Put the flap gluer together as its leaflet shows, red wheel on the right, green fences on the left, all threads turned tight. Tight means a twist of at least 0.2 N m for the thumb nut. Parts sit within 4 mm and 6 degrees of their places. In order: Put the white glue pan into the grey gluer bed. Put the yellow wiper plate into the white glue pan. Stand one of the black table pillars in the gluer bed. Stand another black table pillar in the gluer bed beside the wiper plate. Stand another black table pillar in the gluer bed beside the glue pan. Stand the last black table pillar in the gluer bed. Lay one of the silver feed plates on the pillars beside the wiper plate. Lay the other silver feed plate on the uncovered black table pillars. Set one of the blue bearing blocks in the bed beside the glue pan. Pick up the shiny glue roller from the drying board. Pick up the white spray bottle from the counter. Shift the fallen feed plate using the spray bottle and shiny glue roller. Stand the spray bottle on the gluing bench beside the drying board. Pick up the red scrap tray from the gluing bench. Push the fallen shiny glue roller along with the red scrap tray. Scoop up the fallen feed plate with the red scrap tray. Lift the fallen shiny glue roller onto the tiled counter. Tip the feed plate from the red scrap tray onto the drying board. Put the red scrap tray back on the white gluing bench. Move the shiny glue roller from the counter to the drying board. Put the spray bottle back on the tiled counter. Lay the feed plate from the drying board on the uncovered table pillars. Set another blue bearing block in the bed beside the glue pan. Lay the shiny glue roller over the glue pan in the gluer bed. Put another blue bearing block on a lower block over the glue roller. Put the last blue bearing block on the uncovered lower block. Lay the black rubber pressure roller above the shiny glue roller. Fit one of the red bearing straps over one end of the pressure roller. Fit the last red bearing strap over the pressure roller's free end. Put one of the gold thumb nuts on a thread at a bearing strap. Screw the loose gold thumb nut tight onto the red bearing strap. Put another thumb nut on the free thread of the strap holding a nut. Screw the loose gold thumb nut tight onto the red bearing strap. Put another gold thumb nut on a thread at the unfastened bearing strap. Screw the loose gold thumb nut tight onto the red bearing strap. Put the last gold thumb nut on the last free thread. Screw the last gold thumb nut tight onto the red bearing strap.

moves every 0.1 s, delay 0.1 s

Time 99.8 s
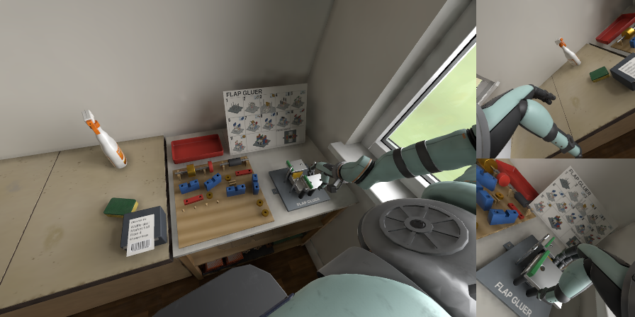C549 R580637342500600500472500596048t513508605i518568605m503569605e616530294 L380588249500600499546499411081t513510603i518411604m503410605e400502169 E473544

R499515498e494510514
R499508498
hold
hold
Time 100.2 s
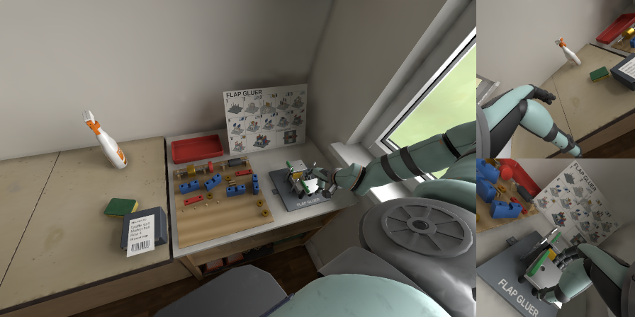C549 R580644342500600500472500596048t513508605i518568605m503569605e614534300 L380588249500600500546499411081t513510603i518411604m503410605e400502169 E473544

hold
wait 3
R499500499
R499502499501500499500
R499504500
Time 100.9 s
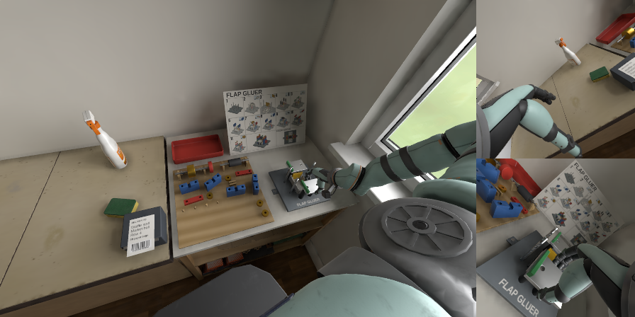C549 R580644342500600500472500596048t513508605i518568605m503569605e614535300 L380588249500600499546499411081t513510603i518411604m503410605e400502169 E473544

R500504500
R501504499
R500504499
R499502499
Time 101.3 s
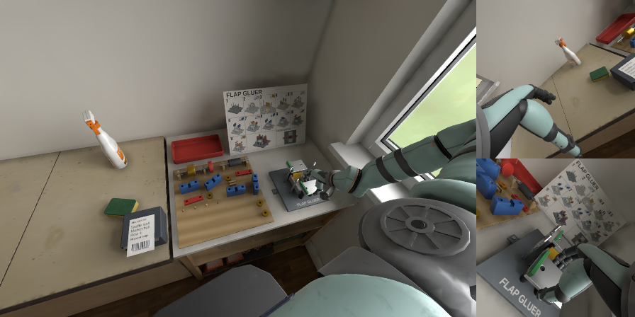C549 R580647342501600501472500596048t513508605i518568605m503569605e613537302 L380588249500600499546499411081t513510603i518411604m503410605e400502169 E473544

hold
hold
Rt501514499i499491499m500495499
R501499499t499500500i500499500m500499500
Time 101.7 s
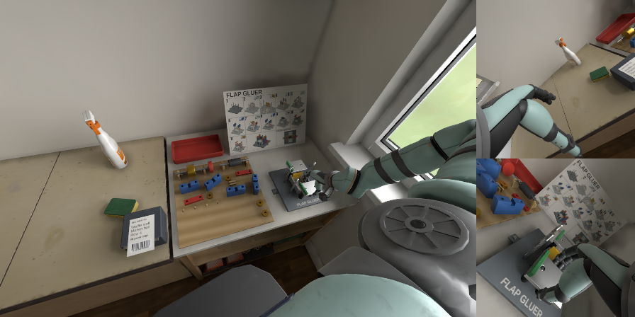C549 R580648342501600501472500596049t513507605i518569605m503569605e613538303 L380588249500600499546499411081t513510603i518411604m503410605e400502169 E473544

Rt500499500i500501500m500501500
Rt500499500i500502500m500502500
Rt500499500i500502500m500503500
Rt500498500i500503500m500503500
Rt500496500i500506500m500505500
Rt500497500i500505500
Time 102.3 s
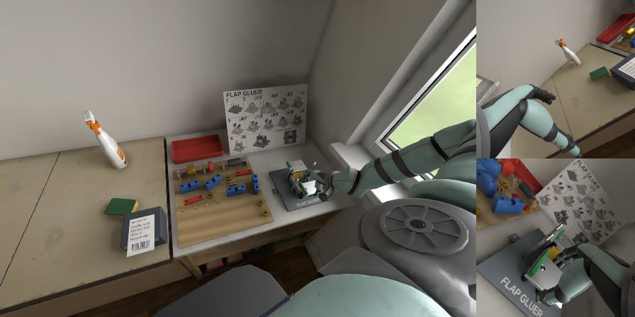C549 R580648342501600501472500596055t513504605i518572605m503573605e613538303 L380588249500600499546499411081t513510603i518411604m503410605e400502169 E473544

Ri500503500
hold
R500494499
R500487499t500501500
